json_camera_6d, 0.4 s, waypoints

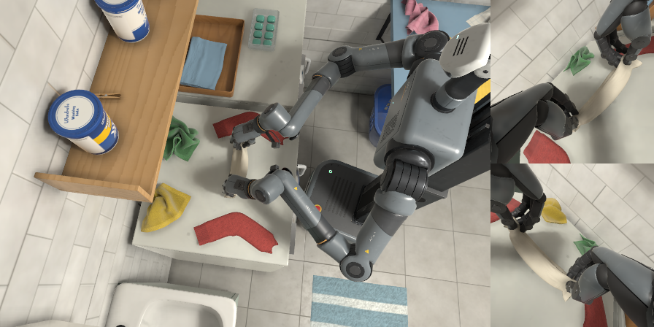R -8 -69 1273, -3 34 94, -100 6 -5, 0, tips 18 44 120, 25 61 125, 6 61 124, -13 55 121. L -29 91 1216, -4 33 94, 93 37 -9, 0, tips 18 -44 121, 25 -61 125, 6 -61 124, -13 -55 121. Base. Camera 2095, 0 -33 -94
{"right": {"position": [-0.008, -0.069, 1.273], "rotation": [0.071, 0.939, -0.338, -0.997, 0.058, -0.050], "gripper": 0.000, "thumb": [0.018, 0.044, 0.120], "index": [0.025, 0.061, 0.125], "middle": [0.006, 0.061, 0.124], "ring": [-0.013, 0.055, 0.121]}, "left": {"position": [-0.029, 0.091, 1.216], "rotation": [0.376, -0.870, 0.317, 0.926, 0.366, -0.093], "gripper": 0.000, "thumb": [0.018, -0.044, 0.121], "index": [0.025, -0.061, 0.125], "middle": [0.006, -0.061, 0.124], "ring": [-0.013, -0.055, 0.121]}, "base": [0.000, 0.000, 0.000]}

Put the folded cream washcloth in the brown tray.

{"right": {"position": [-0.009, -0.098, 1.236], "rotation": [0.072, 0.938, -0.338, -0.992, 0.033, -0.120], "gripper": 0.000, "thumb": [0.020, 0.063, 0.111], "index": [0.024, 0.043, 0.118], "middle": [0.006, 0.051, 0.120], "ring": [-0.013, 0.055, 0.121]}, "left": {"position": [-0.031, 0.060, 1.180], "rotation": [0.376, -0.869, 0.322, 0.920, 0.391, -0.020], "gripper": 0.000, "thumb": [0.021, -0.064, 0.110], "index": [0.024, -0.045, 0.118], "middle": [0.006, -0.052, 0.120], "ring": [-0.013, -0.055, 0.121]}, "base": [0.000, 0.000, 0.000]}
